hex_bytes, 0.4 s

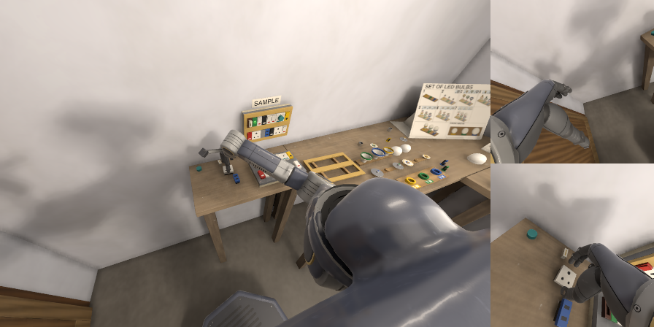R -86 536 531, 0 100 0, -30 0 95, 51, tips 15 13 124, 24 79 125, 6 80 125, -10 40 66, -21 39 60. L -467 272 29, 0 100 0, 57 0 -82, 96, tips 15 12 123, 21 -106 124, 4 -106 125, -13 -107 122, -28 -104 102. Base. Head -35 45. Camera 587, 0 70 71, 100 0 0

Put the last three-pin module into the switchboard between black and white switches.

7D080388D8037FC8C9774800800800800800800800800800800800800800800800800800800800800800000800800800800800800800800800800800800800800800800800800800800
